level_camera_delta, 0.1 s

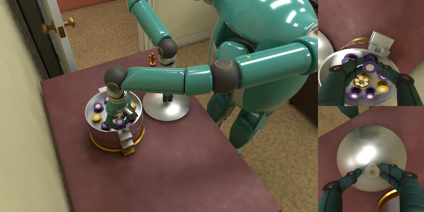R 31 820 783, 0 100 0, 6 0 -100, 41, tips 0 -30 146, 12 28 147, -12 29 146. L -142 757 581, -8 99 8, -70 1 -71, 24, tips 0 21 146, 12 -20 147, -12 -21 146. Base. Camera 1680, 0 75 66, 100 0 0

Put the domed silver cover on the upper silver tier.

R500504499500500500481t500508500i500493500m500493501 L500506500500500500485t500498499i500502500m500502500 B500500500
